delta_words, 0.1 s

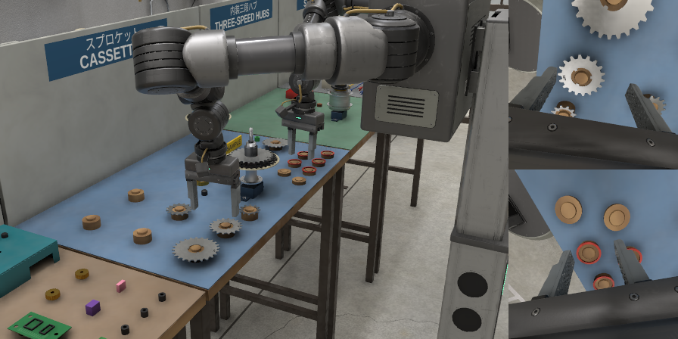R 131 579 1536, -2 100 -3, -81 0 59, 53. L -91 570 1168, 2 100 5, -93 0 36, 90. Base. Camera 648, 0 38 93, 100 0 0

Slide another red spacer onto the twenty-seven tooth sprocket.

R right 22 down 23 away 10 tipaway 2 cw 5 tipright 1 L left 21 down 18 near 50 tipnear 2 cw 3 tipleft 1 open 20
